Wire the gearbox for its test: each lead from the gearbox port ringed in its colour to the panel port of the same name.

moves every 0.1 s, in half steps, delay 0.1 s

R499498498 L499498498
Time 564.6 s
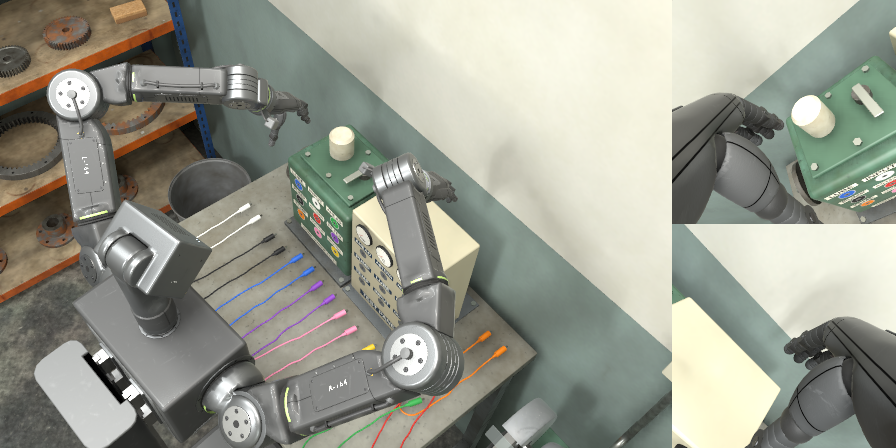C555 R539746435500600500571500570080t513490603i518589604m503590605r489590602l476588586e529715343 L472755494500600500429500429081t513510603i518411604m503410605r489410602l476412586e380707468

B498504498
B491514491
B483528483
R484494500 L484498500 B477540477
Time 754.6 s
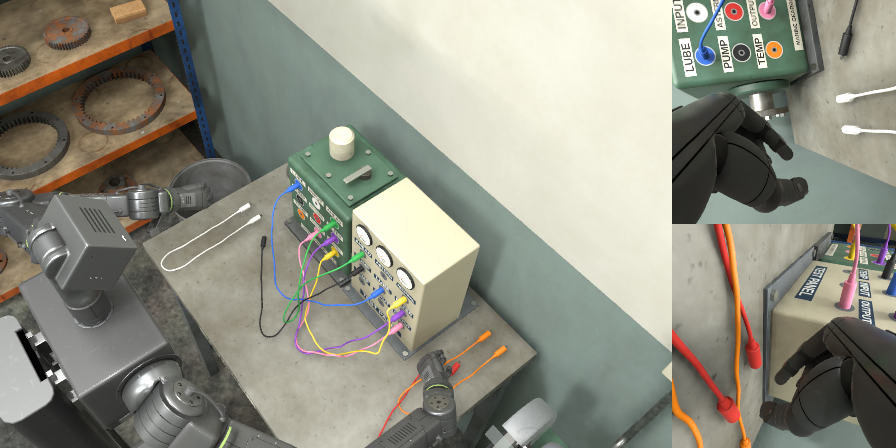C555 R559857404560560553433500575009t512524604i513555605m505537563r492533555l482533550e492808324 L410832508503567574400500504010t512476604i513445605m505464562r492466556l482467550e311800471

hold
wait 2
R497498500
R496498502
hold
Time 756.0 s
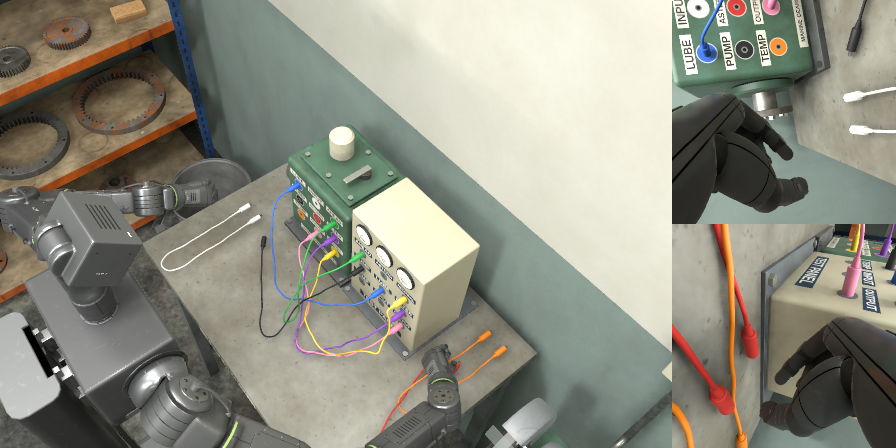C555 R564856408560559553434500575009t512524604i513555605m505537563r492533555l482533550e497808328 L414831511503567574400501504010t512476604i513445605m505464562r492466556l482467550e315800475

B548500501
B544500500
B534500500
B521500500
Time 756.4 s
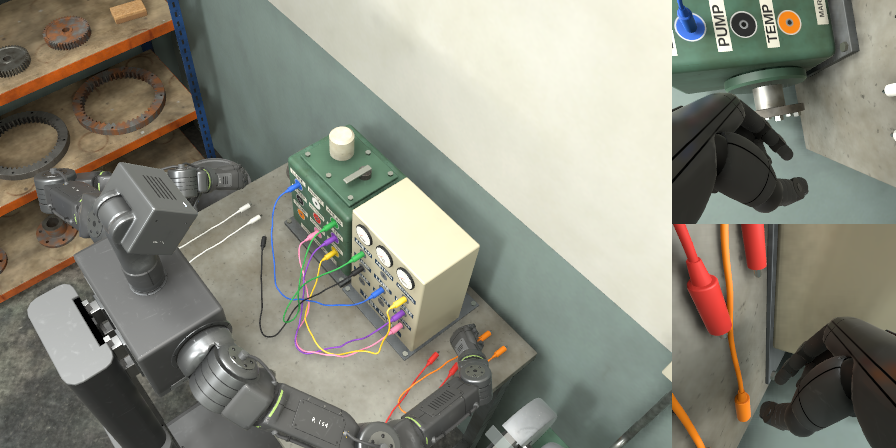C555 R581858422560560553433500575009t512524604i513555605m505537563r492533555l482533550e512808340 L432832525502567574400500503010t512476604i513445605m505464562r492466556l482467550e331800487

hold
hold
hold
hold
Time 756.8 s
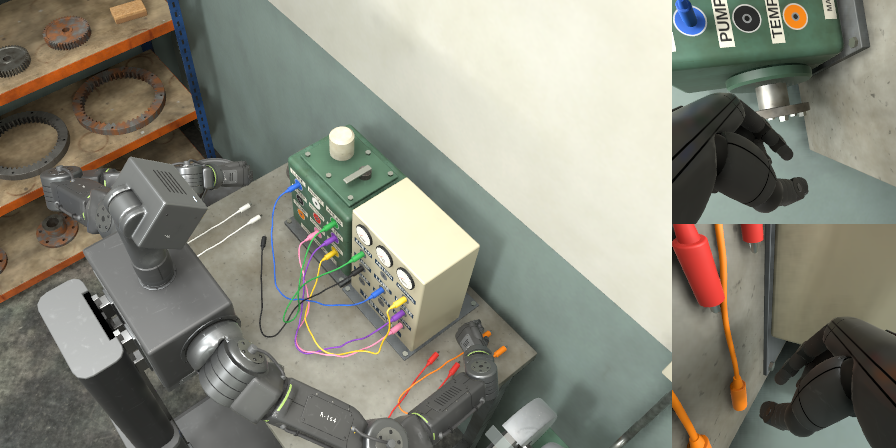C555 R583857423560560553433500575009t512524604i513555605m505537563r492533555l482533550e516808342 L433831526503567574400500503010t512476604i513445605m505464562r492466556l482467550e335800489

hold
hold
hold
hold
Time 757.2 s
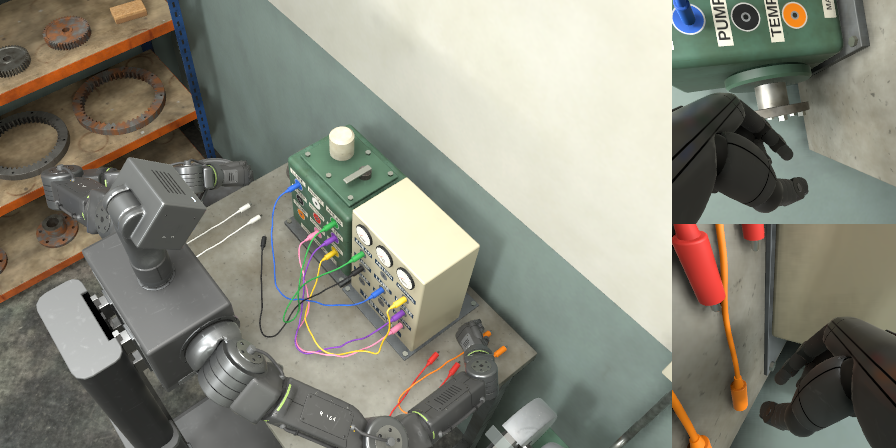C555 R583858424560560553433500575009t512524604i513555605m505537563r492533555l482533550e516808343 L434832526503567574400500503010t512476604i513445605m505464562r492466556l482467550e335800490

hold
hold
hold
R502516501
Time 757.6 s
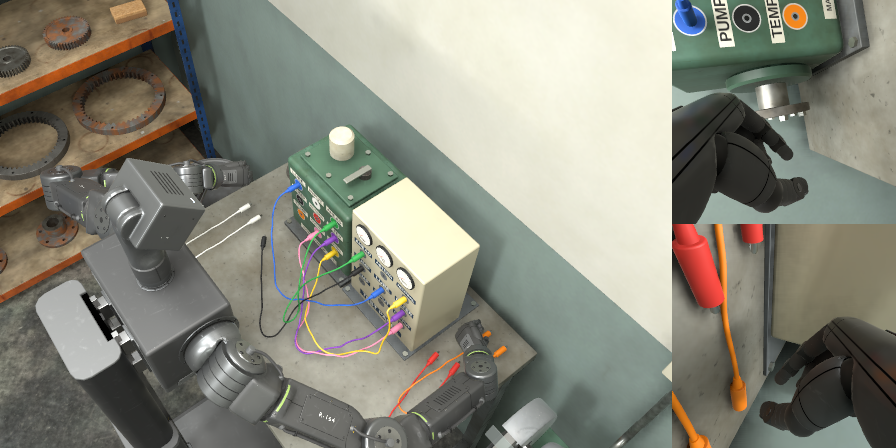C555 R583857423560560553433500575009t512524604i513555605m505537563r492533555l482533550e516808343 L433832526503567574400500503010t512476604i513445605m505464562r492466556l482467550e335800490

R503534500500502500500
R503544500
R500544500
R500532500
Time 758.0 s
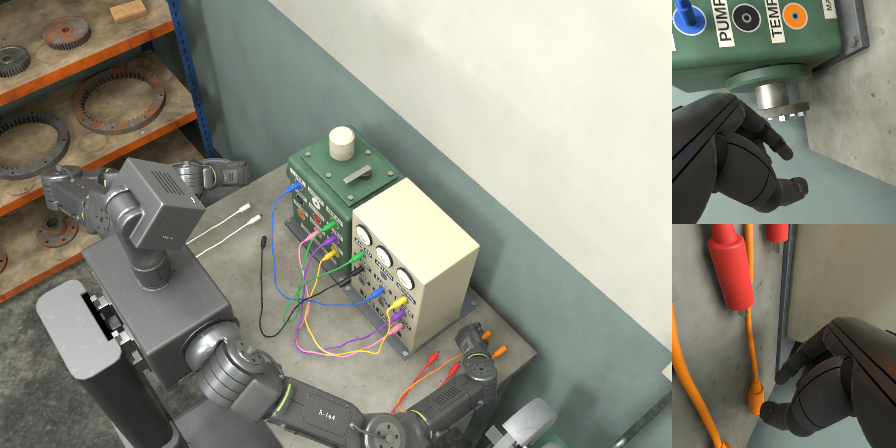C555 R584862423560560553434500575009t512524604i513555605m505537563r492533555l482533550e516810345 L434832526503567574400500503010t512476604i513445605m505464562r492466556l482467550e335800490

R500520500
R498508499
hold
hold
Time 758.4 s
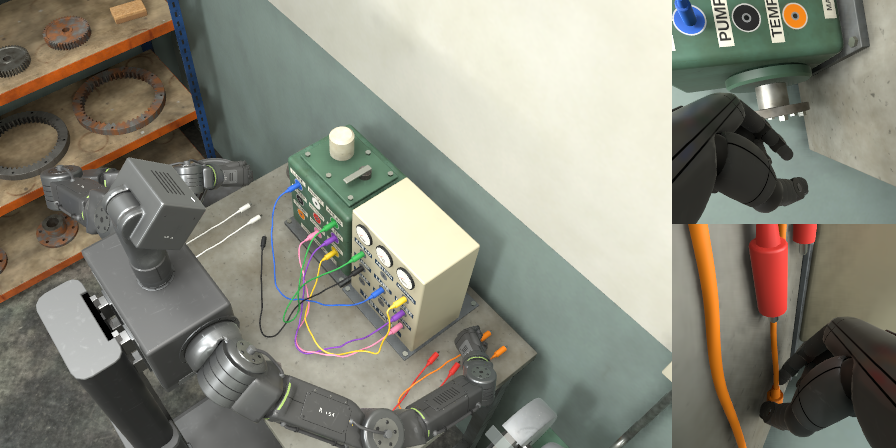C555 R584866424560560553434500575009t512524604i513555605m505537563r492533555l482533550e515812349 L434832526503567574400500503010t512476604i513445605m505464562r492466556l482467550e335800490

Rt500504500i500495500
hold
Rt500504500i500494500
Rt500504500i501494500
Rt500504500i501494500
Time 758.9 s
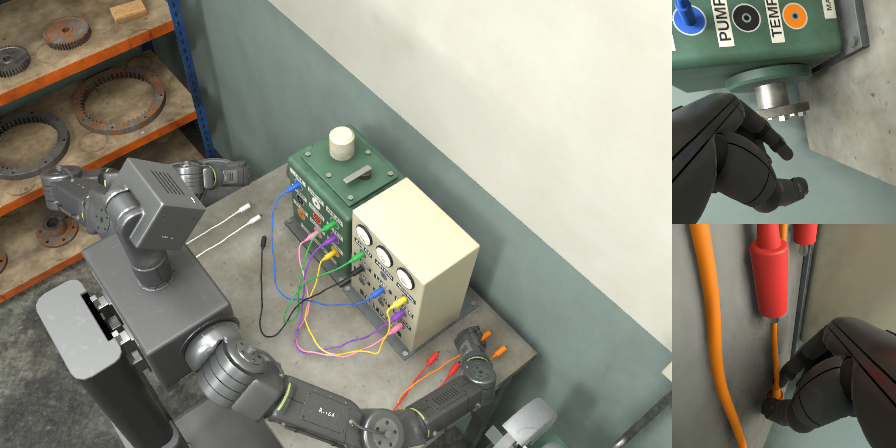C555 R584866424560560553434500575004t513527604i513550606m505537563r492533555l482533550e515812348 L434832526503567574400500503010t512476604i513445605m505464562r492466556l482467550e335800490

Rt500504500i501493499
Rt500501500i501496499
Rt500505498i501493497m500500499r500500499l500500499
Rt501506498m500500497r500500498l500500498
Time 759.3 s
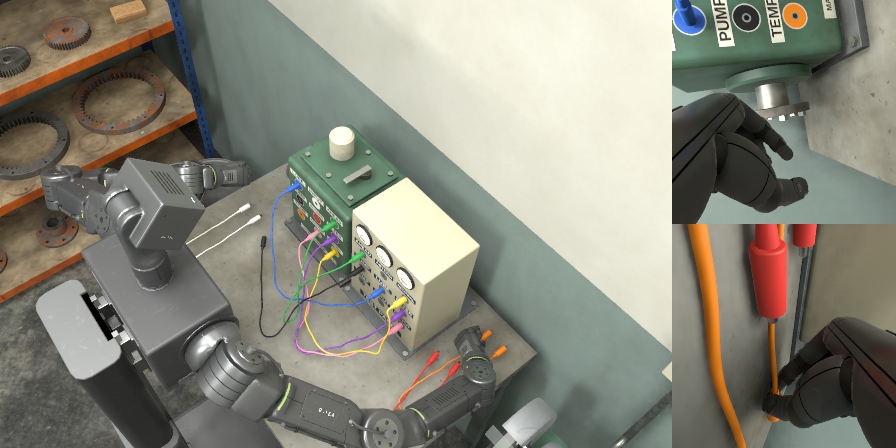C555 R584866424560560553434500575000t512529605i514547606m505537563r492533555l482533550e515812348 L433832526503567574400500503010t512476604i513445605m505464562r492466556l482467550e335800490

Rt501505498i501495498r500500497
Rm500500497l500500498
Rm500500497r500501498
R498490499l500501498
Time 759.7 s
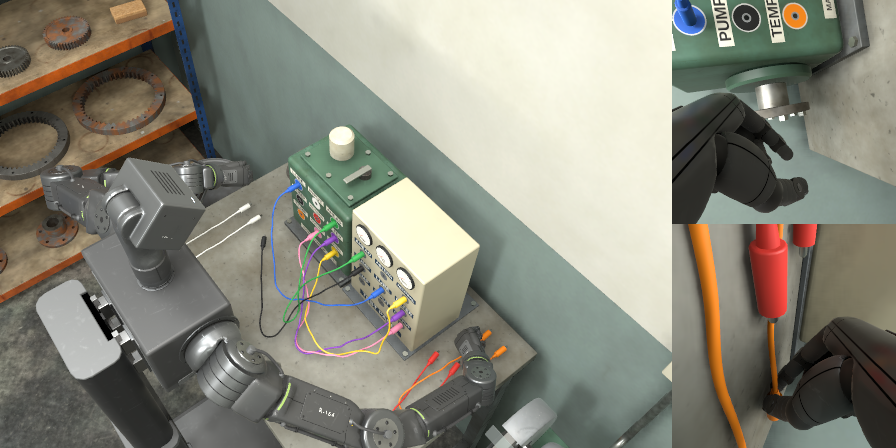C555 R584866424560560553434500575000t513529604i514546605m505537559r492533553l482533548e515812348 L434832526503567574400500503010t512476604i513445605m505464562r492466556l482467550e335800490

R497474498
R492450494
R485428486
R476414479500500500500e507456427
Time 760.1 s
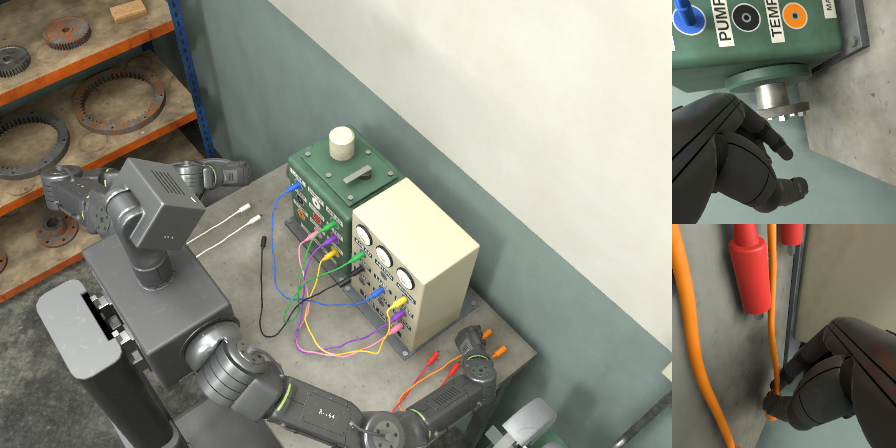C555 R584863423560560553434500575000t513529604i514546605m505537557r492534552l482534546e515811346 L434832526503567574400500503010t512476604i513445605m505464562r492466556l482467550e335800490

R468406475
R463402473
R461402472t501505499r500500499
R464410474t501506498i501494498m500500499
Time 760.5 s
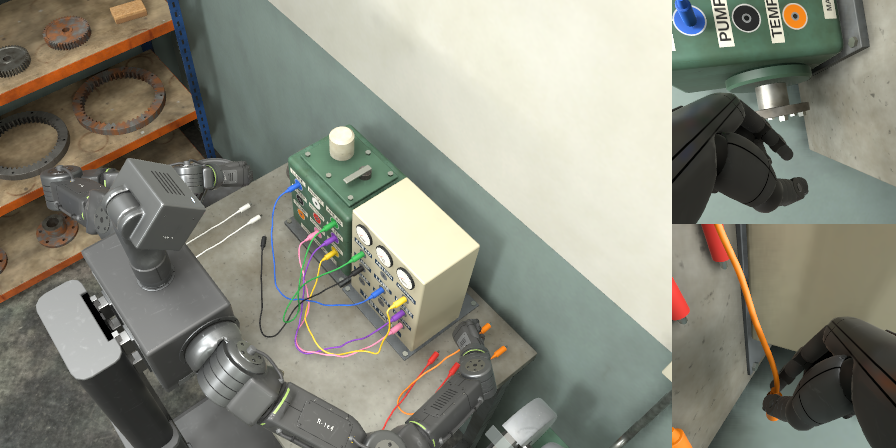C555 R580848420561560552434500576000t513529604i514546605m505537557r492534552l482534546e516803333 L434832526503567574400500503010t512476604i513445605m505464562r492466556l482467550e335800490

R469424478t501507498i501493498r500501498l500500499
R480444484t501508498i501492498m500500498l500501498
R489466491i501492497m500500498r500501498
Rt501506498i501493497
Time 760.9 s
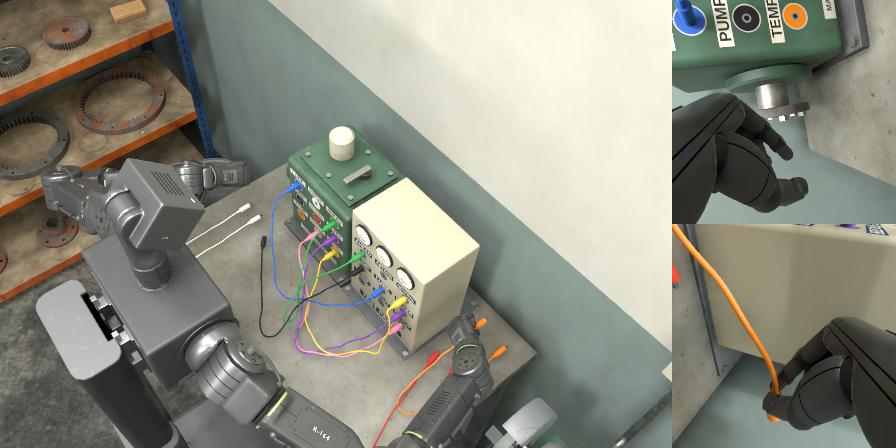C555 R574835416560560552434500575000t513530604i514546606m505537556r492535550l482534545e515795324 L434832526503567574400500503010t512476604i513445605m505464562r492466556l482467550e335800490

Rt500504499i500496499
Rm500500501r500500501l501499501
hold
Ri501495498m500500502r500499502
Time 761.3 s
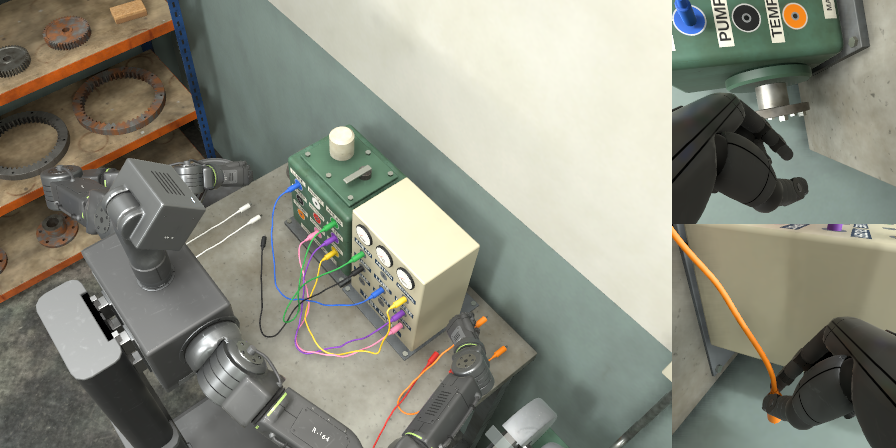C555 R574833416560560553434500575000t513530604i513546606m506537555r492536549l482534544e515794323 L434832526503567574400500503010t512476604i513445605m505464562r492466556l482467550e335800490

B498500500
B490500500
B475500500
B460500500
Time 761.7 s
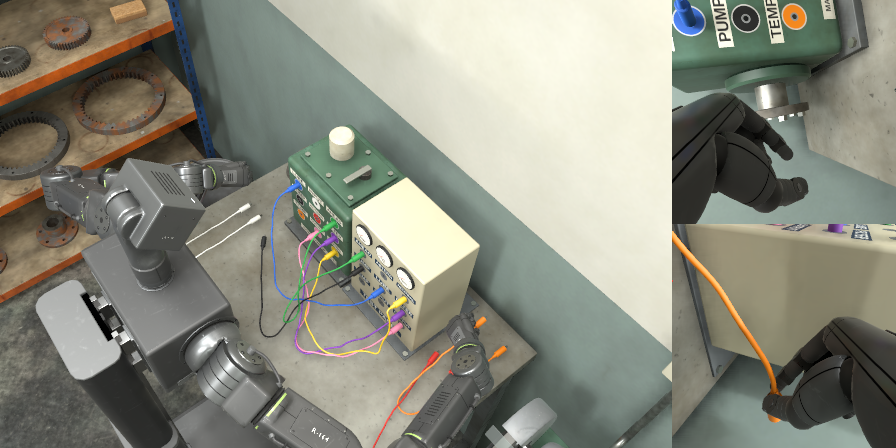C555 R574834415560560553434500575000t513529604i514546606m506537557r492535551l482534545e514794322 L433832526502567574400500503010t512476604i513445605m505464562r492466556l482467550e334800489

R487492490 B450500500
B448500499
B454501499
B466501500
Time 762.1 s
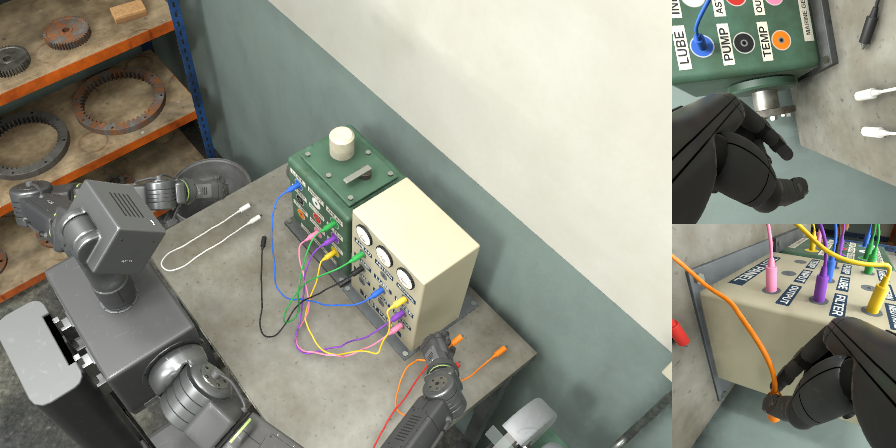C555 R557833402560560553434500575000t513529604i514546606m506537557r492535551l482534545e498794309 L416831512503567574400500504010t512476604i513445605m505464562r492466556l482467550e318800476

B483500500
hold
hold
hold
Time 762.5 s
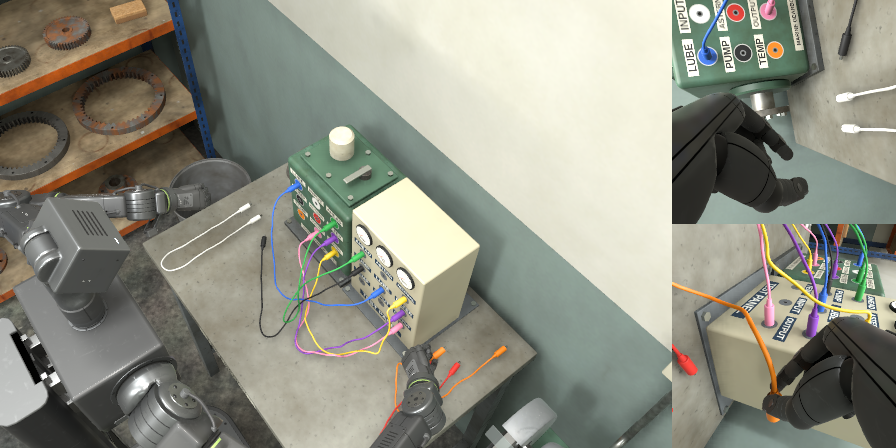C555 R549833397560560553434500575000t513529604i514546606m506537557r492535551l482534545e491795305 L409831507503567574400500504010t512476604i513445605m505464562r492466556l482467550e311800472

hold
hold
hold
hold
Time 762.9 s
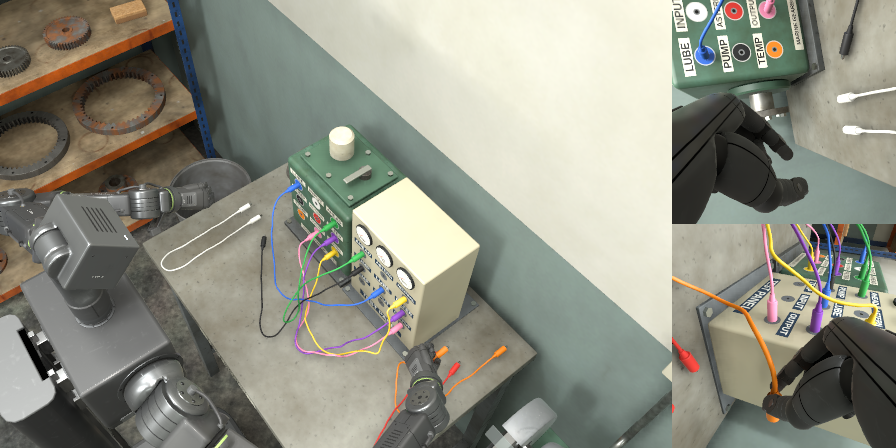C555 R550834397560560553434500575000t513529604i514546606m506537557r492535551l482534545e491794304 L410831508503567574400500504010t512476604i513445605m505464562r492466556l482467550e311800472

hold
hold
hold
Re496512502
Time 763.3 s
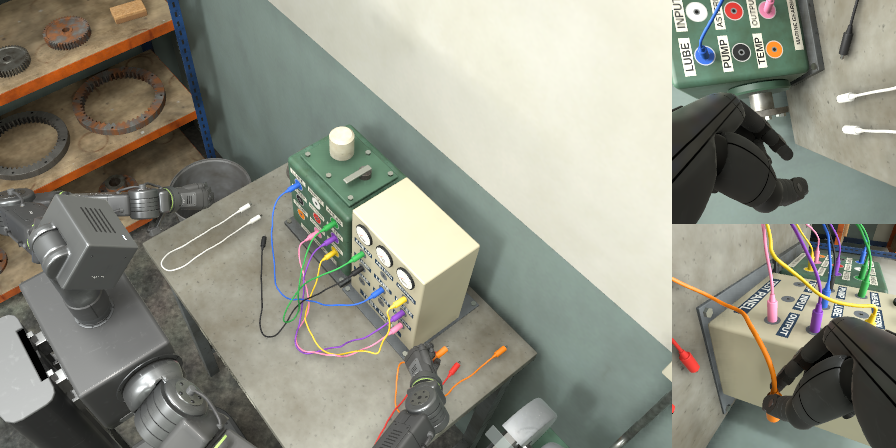C555 R550834398560560552434500575000t513529604i514546606m506537557r492535551l482534545e491794305 L410832508503567574400500504010t512476604i513445605m505464562r492466556l482467550e311800472

Re491528505
Re484544511
Re481556515
Re477562520
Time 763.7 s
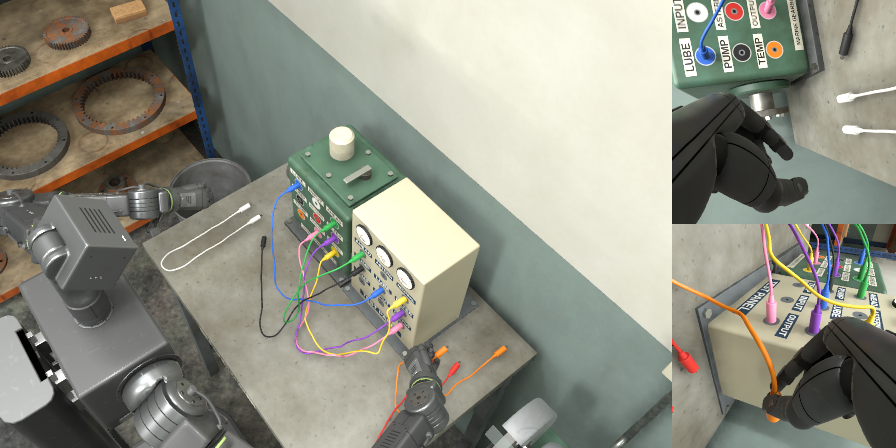C555 R550834397560560553434500575000t513529604i514546606m506537557r492535551l482534545e490798305 L410832508503567574400500504010t512476604i513445605m505464562r492466556l482467550e311800472

R497498498e474564523
R481496488e471552505
R460492476500502500500e466528476
R436488465501504498500e460498441
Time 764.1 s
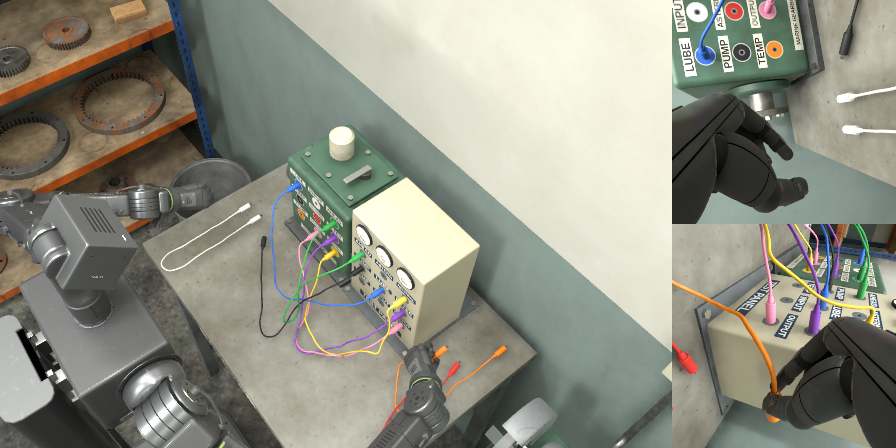C555 R550833397560560553434500575000t513529604i514546606m506537557r492535551l482534545e486807308 L410832508503567574400500504010t512476604i513445605m505464562r492466556l482467550e311800472

R419482457
R409480454501504498500t501506498l500500501
R404480453t501507498
R401480458501502498500i501494498m500500499r500500499
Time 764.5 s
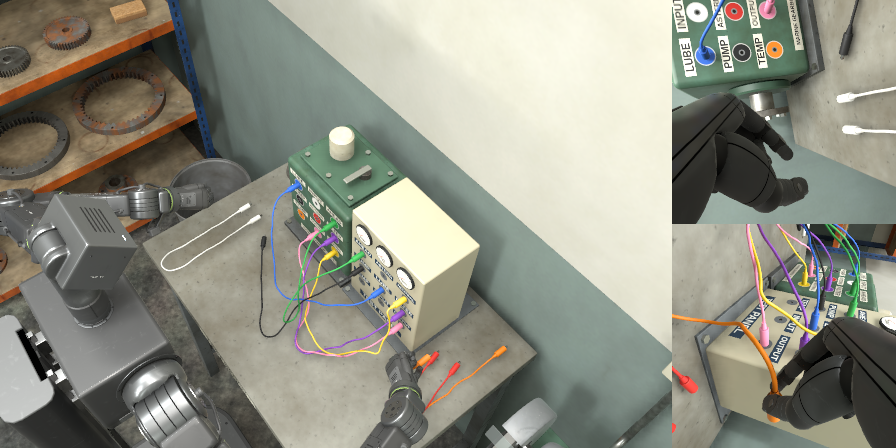C555 R538831391562559551436500577000t513529604i514546606m506537557r492535551l482534545e479805296 L410832508503567574400500504010t512476604i513445605m505464562r492466556l482467550e311799472

R400480465501502498500t501508498i501493498l500501499
R397480486t501508497i501492497m500500498r499501498
R398482507502502501500i501491497l500501498
R401486532m500501498r500501498
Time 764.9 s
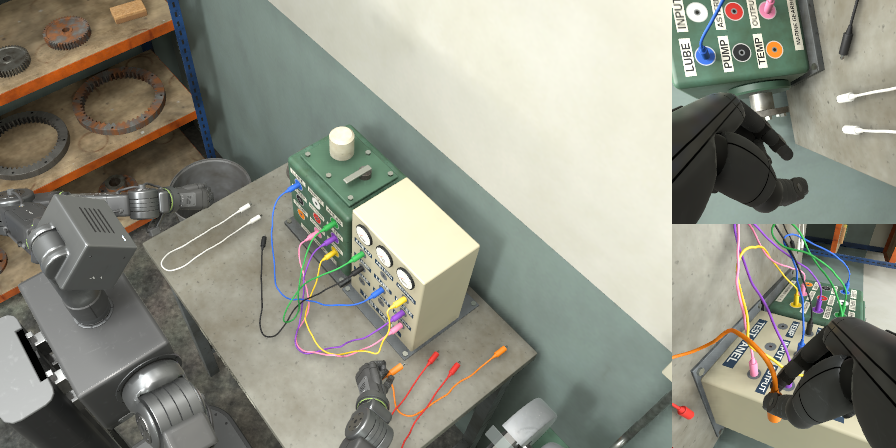C555 R522828385564558550437501578000t513530604i514546606m506537556r492535550l482534545e471796284 L410832508503567574400500504010t512476604i513445605m505464562r492466556l482467550e312799472

R408490553t501507498i501493498
R414492565t501504499i501496499
R419492571t501505499i501495499m500499501r500500501l500499501
R424496575t501506498i501494498
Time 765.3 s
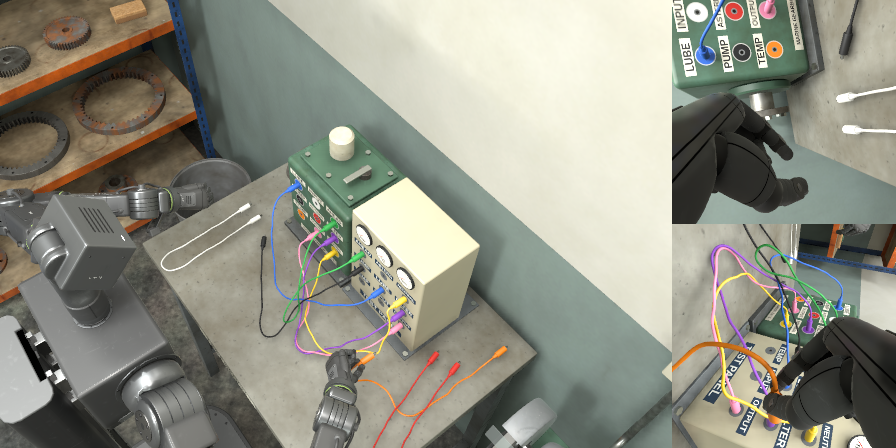C555 R507826392564559550438500579000t513530604i514546606m506538554r492536548l482535544e471793283 L410832508503567574400500504010t512476604i513445605m505464562r492466556l482467550e312799472

R426498579t501508498i501492497
R431502583t501509498i501491497
R434504585t501509497m500501499r500500499l500501499e488614600
R435506586t501508498i502490497e485606607
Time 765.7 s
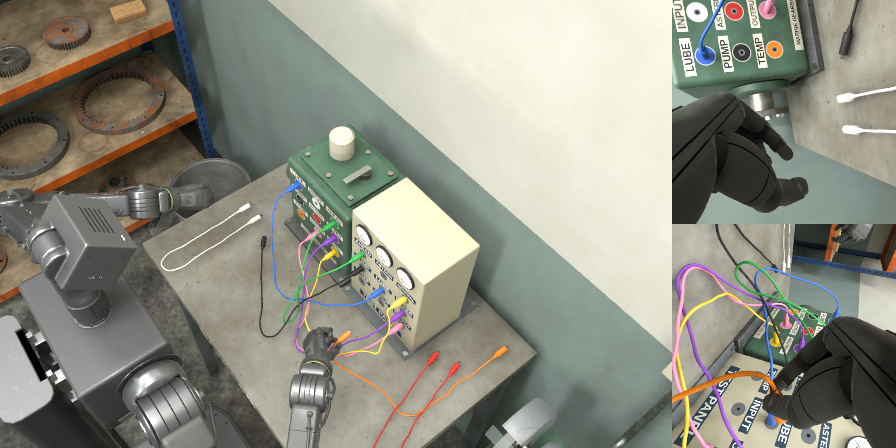C555 R495827405564559550438500579000t513530604i514546606m506537555r492536549l482534545e471811294 L410832508503567574400500504010t512476604i513445605m505464562r492466556l482467550e312799472

R437508588t501508497e482594611
R462522587e485574605
R495542588
R530558582
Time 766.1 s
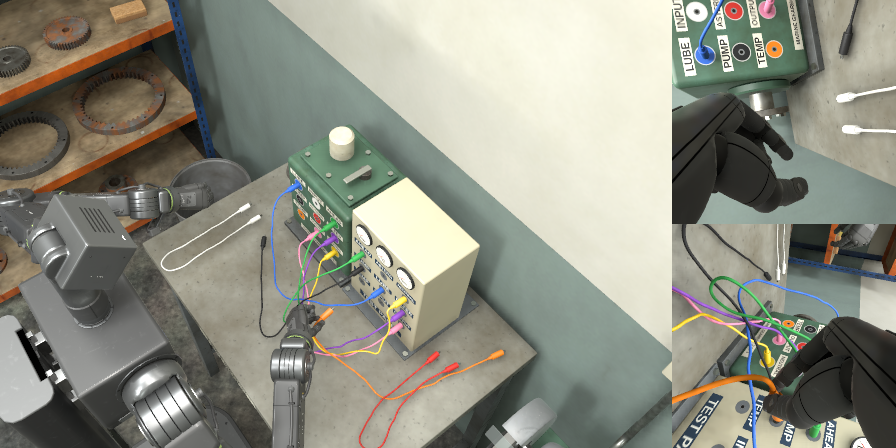C555 R486828419564559550438500579000t512530604i514545606m506538554r492536548l481535544e469827311 L410832508503567574400500504010t512476604i513445605m505464562r492466556l482467550e312800472

R552566573
R558562565
R556556561
R546544558
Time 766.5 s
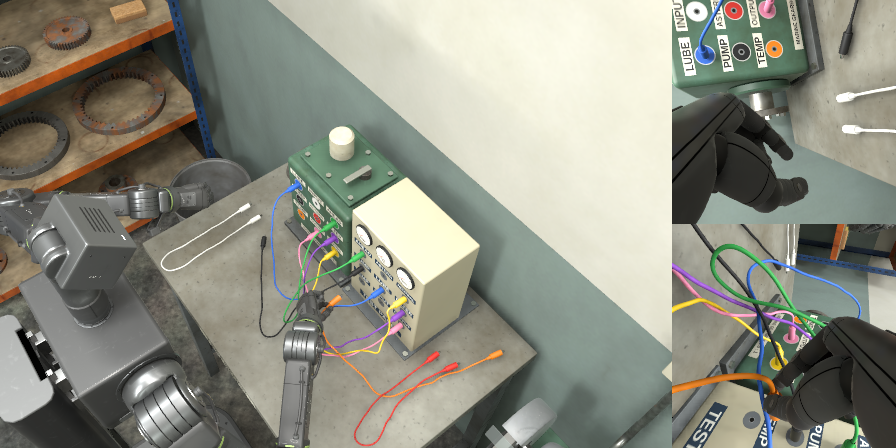C555 R493838433563559550438500578000t512530604i515545606m506538554r492536548l481535544e470831323 L410832508503567574400500504010t512476604i513445605m505464562r492466556l482467550e312800472

R535538555
R526530551
R520524546
R513516533t502508498m500500499
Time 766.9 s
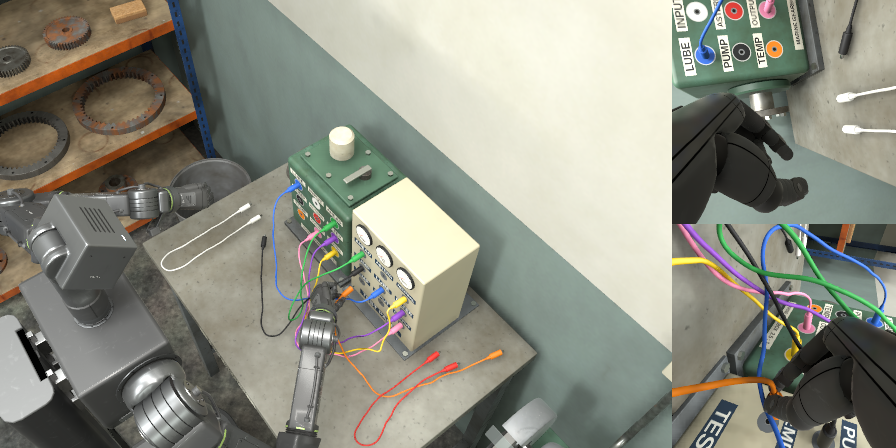C555 R499845443563559550438500578000t512529604i515544606m506538554r492536548l481535544e472832333 L410832508503567574400500504010t512476604i513445605m505464562r492466556l482467550e311800472

R506508518t501506499i500494498m500499500
Rm500499502r500500501l501499501
Rr500500502
Rm500500502l501499502
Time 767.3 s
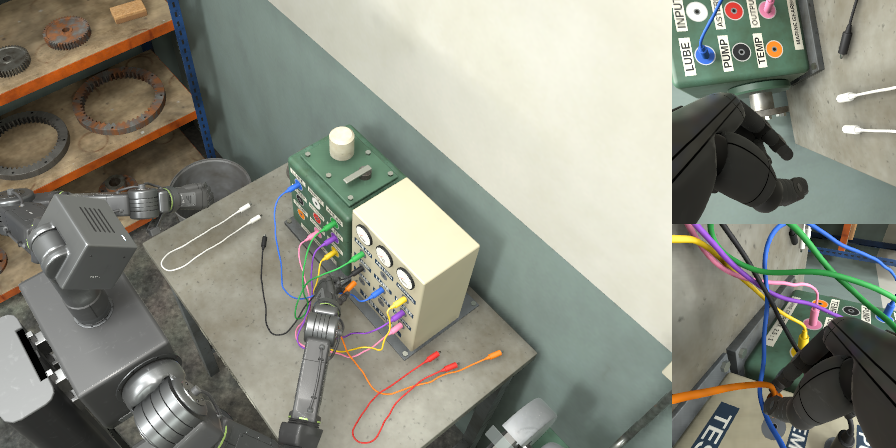C555 R501847447563559550438500578000t511528605i514544606m506537554r492535548l482535544e472832337 L410832508503567574400500504010t512476604i513445605m505464562r492466556l482467550e311800472

hold
L506498495500502500500
L525494487500510500500
L548490474500520500500
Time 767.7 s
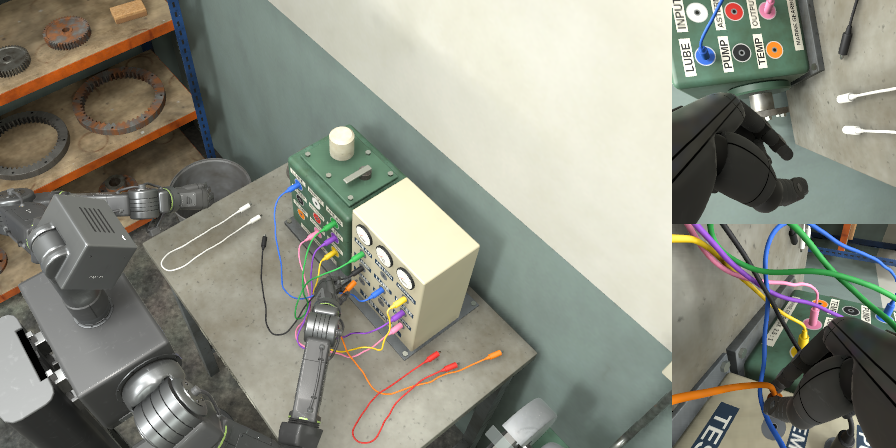C555 R501847447563559550438500578000t511528605i514544606m506537556r492535550l482534546e472832337 L410832508503567574400500504010t512476604i513445605m505464562r492466556l482467550e312800472

L574482461500532500500
L590476446500540500500
L597470434500544500500
L598466427500546500500
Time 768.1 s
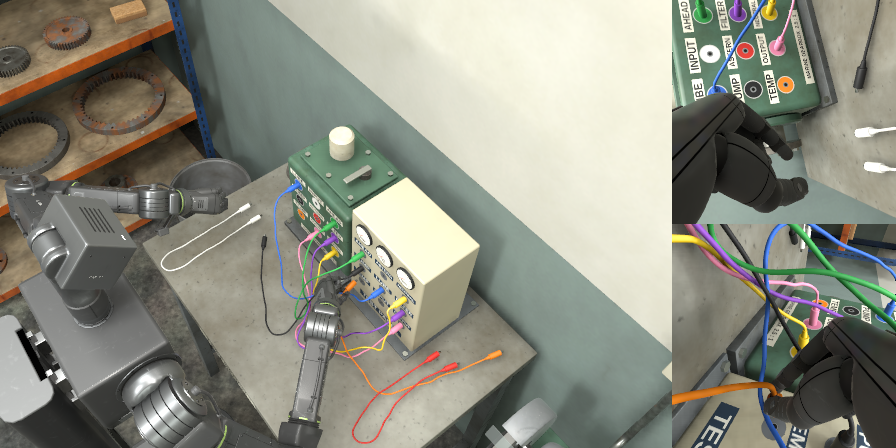C555 R501847447563559550438500578000t511528605i514544606m506537556r492535550l482534546e472832337 L423829501516567573402500521010t512476604i513445605m505464562r492466556l482467550e318797480

L595462420500546500500
L590460418498546499500
L576464425498540499500
L555470439498532499500
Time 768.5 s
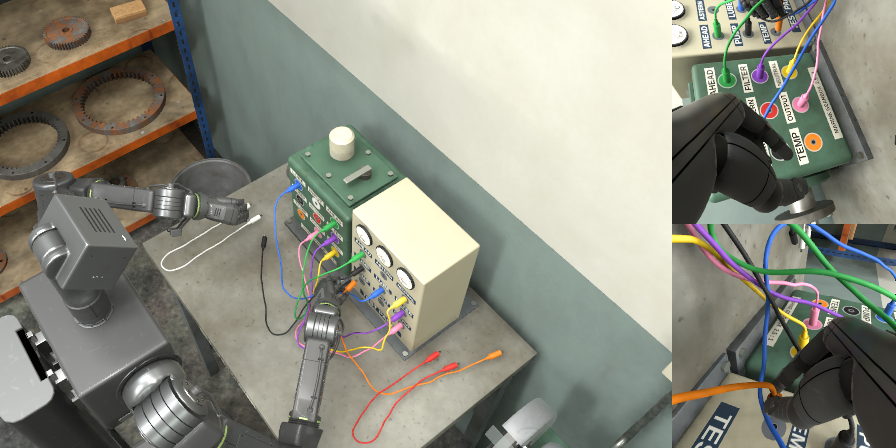C555 R501847447563559550438500578000t511528605i514544606m506537556r492535550l482534546e472832337 L438823489532567567410499544010t512476604i513445605m505464562r492466556l482467550e331802486

L532482462
hold
hold
L500498497500502500500
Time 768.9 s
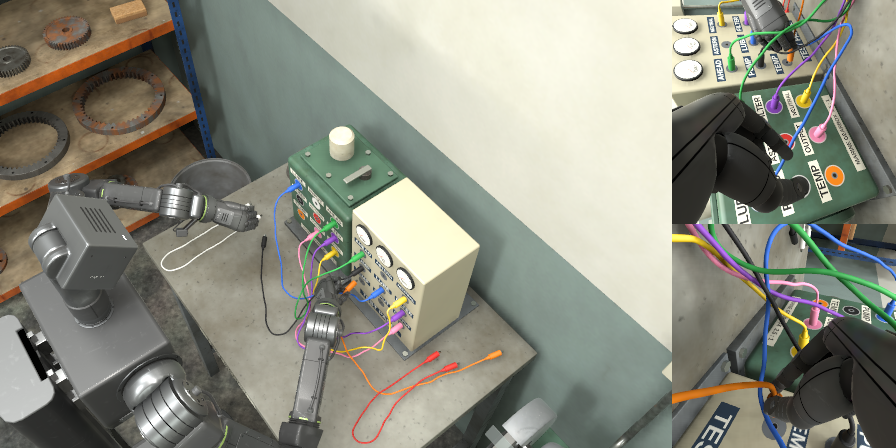C555 R501847447563559550438500578000t511528605i514544606m506537556r492535550l482534546e472832337 L444821483539567563416500553010t512476604i513445605m505464562r492466556l482467550e338805488

L500498497
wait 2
R501498496
R505498491
R507498491
